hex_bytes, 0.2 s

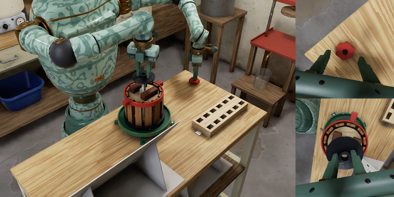R -20 661 1006, 0 100 0, 96 0 -29, 30. L 234 861 1310, 0 100 0, -13 0 -99, 67. Base. Camera 921, 0 61 79, 100 1 0

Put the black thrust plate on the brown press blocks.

7F17FD86E800800800D2B800800800800800800644800800800
